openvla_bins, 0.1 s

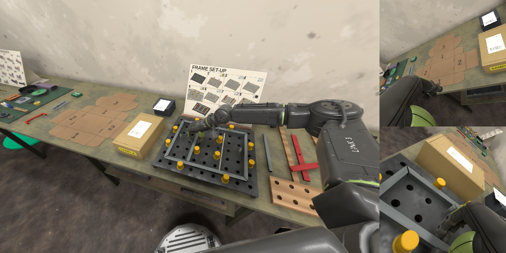R 27 73 657, -3 70 71, -95 -24 20, 10, tips 16 33 124, 24 58 125, 6 58 125, -10 43 56, -22 42 51. L -473 66 236, 0 71 71, 18 70 -70, 96, tips 15 12 123, 21 -106 124, 4 -106 125, -13 -107 122, -28 -104 102. Base. Head -10 45. Camera 1393, 0 -71 -71

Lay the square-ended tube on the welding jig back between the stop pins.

128 128 128 128 128 128 0 128 125 129 128 129 128 129 130 129 128 128 128 128 128 128 128 128 128 128 128 128 255 128 128 128 128 128 128 128 128 128 128 128 128 128 128 128 128 128 128 128 128
